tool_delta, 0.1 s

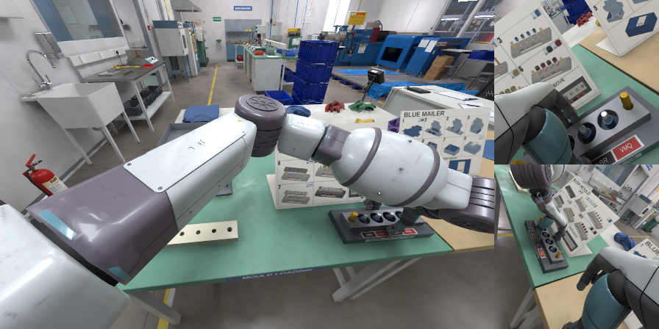R 752 342 226, -1 100 0, -70 -1 72, 40, tips 21 16 153, 21 100 155, 9 54 93. L 444 476 307, 1 100 0, 6 -1 -100, 60, tips 22 -17 154, 30 -98 155, 5 -98 155. Base. Head 26 39. Camera 1374, 0 64 77, 100 0 0

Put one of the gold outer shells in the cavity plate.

R500500499500500500501t500500500i500500500m500500500 L500500493500500500498t499499500i500501500m500500500
